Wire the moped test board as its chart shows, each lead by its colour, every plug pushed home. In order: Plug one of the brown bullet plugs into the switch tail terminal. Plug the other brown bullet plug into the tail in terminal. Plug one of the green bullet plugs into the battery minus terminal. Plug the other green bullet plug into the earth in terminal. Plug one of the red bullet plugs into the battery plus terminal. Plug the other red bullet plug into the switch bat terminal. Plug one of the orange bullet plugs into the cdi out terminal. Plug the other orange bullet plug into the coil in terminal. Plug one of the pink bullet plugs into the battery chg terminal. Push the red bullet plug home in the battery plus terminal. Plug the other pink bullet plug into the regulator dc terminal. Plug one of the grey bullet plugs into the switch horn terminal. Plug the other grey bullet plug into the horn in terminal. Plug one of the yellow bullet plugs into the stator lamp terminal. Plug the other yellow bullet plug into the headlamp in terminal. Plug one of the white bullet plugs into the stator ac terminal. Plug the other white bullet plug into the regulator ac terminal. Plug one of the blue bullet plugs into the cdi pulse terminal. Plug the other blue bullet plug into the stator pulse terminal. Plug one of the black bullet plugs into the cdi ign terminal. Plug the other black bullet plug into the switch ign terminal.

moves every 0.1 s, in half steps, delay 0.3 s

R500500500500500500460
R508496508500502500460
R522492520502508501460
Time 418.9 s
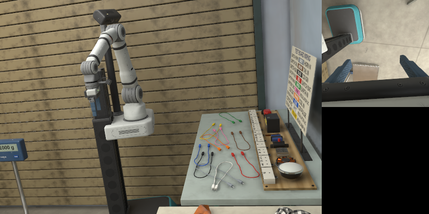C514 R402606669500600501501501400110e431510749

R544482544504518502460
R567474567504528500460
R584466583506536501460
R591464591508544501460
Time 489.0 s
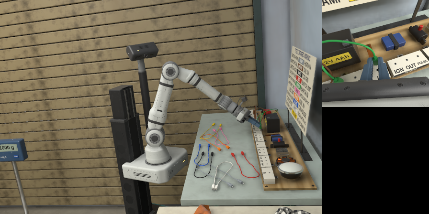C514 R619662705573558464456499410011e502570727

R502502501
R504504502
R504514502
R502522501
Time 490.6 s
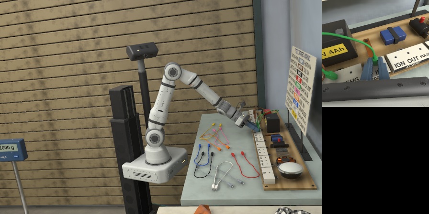C514 R618668704574557463456500410011e506572727

hold
hold
hold
R500498500
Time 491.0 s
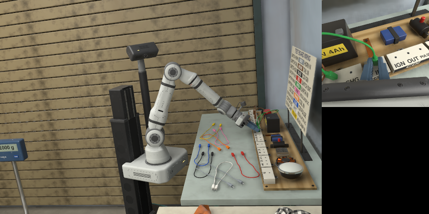C514 R618668704573557463456499410011e506572727

hold
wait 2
R500500500
hold
hold
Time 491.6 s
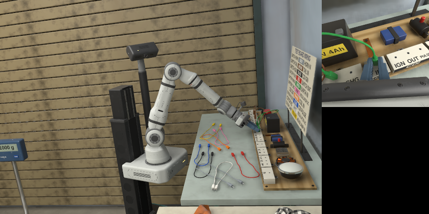C514 R618668704573557463456499410011e506572727

hold
hold
R500500500500500500510
R500500500500500500509
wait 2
R494492504
R483474508502500501500
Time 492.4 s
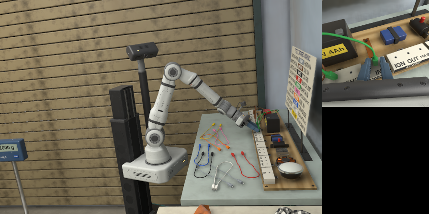C514 R618668704573557463456499410020e506572727

R468450514500502500500
R447426516498506499500
R433412508496522498506
R427412492495546498500
R430430476494566504500
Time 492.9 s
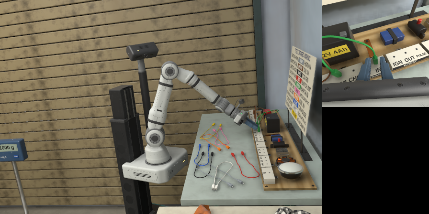C514 R616665705573558464455500410020e500570728

R435446458496574509500
R442462444502574516500
R452476435508574521500
R462488433515570524500
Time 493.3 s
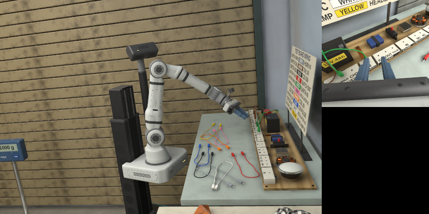C514 R601646705560555442432497427026e486566730

R470498430523566528500
R472502429534562528500
R479506429543556526500
R482510431549550522500
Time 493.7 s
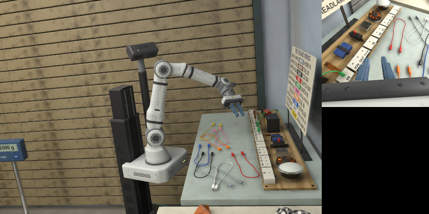C514 R590640692517564425406488469026e494568730

R486514433555542518500
R488516433562536512500
R488518433566530503500
R489522432568524495500
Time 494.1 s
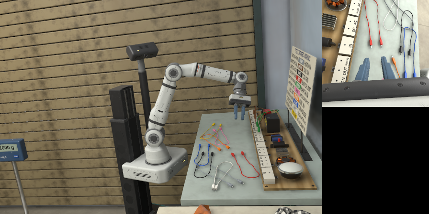C514 R586641678475582449404473503026e510573722

R490526432569518487500
R492532433569512478500
R492540433568508471500
R491546437564506465500
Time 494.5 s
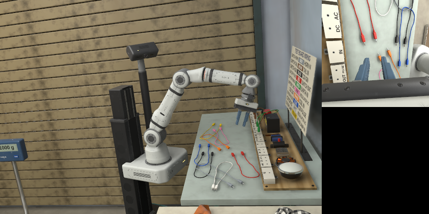C514 R583645664465594498407466510026e519581704

R493558442557502460500
R493562456545500463500
R496560474526500476500
R500548491512500488500
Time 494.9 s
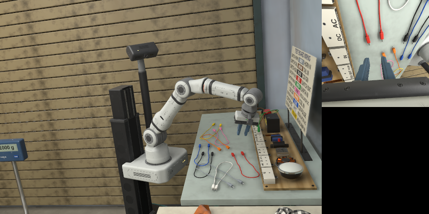C514 R581653650484588546402481503026e520591683

R499532502
R499520502
hold
hold
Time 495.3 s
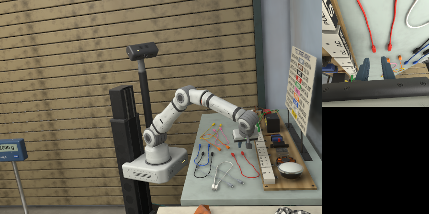C514 R581665643500576565400499500026e519598672

hold
hold
R504518526500498500495
R507536549500496500500
R506540551499496502500
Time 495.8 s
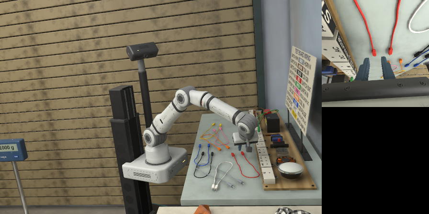C514 R581668644500576565400500500026e520598672

R503536532499496502500
R502528516
R500522509
R500512504
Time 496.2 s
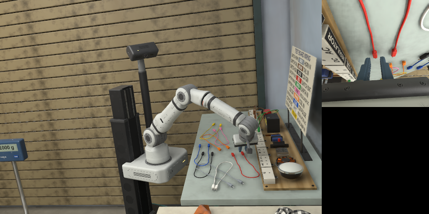C514 R581673651498576565400499498021e521597675

R501504503500500500479
R500500500
hold
hold
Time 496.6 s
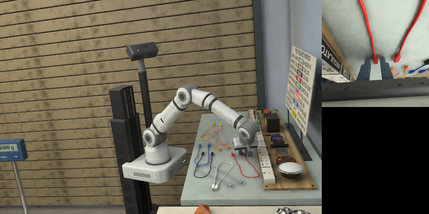C514 R582678654497576564400499497021e522597676

R500498500
R500486500
R502468505
R506442520499498497500
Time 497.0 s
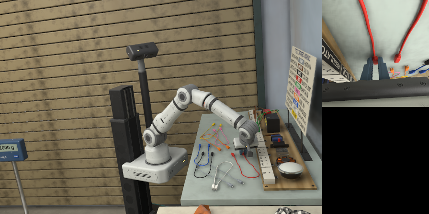C514 R582678654497576564400499497011e522597676

R512422536493494495500
R522416560482486486500
R531422579472476474500
R537434590464470469500
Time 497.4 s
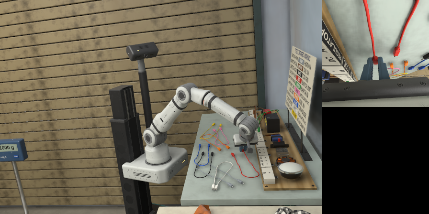C514 R582672655498577564400500497011e520595678

R540446592459466464500
R541456590457466464500
R540464588457466464500
R542472584459466464500
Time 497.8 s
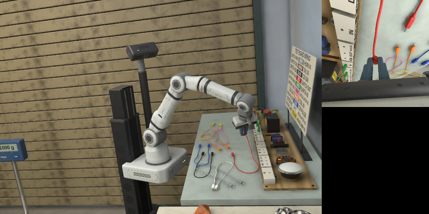C514 R588656670502587549403513480011e514582695

R542476582459464464500
R543480580459464464500
R543482580458466462500
R547488582458466462500
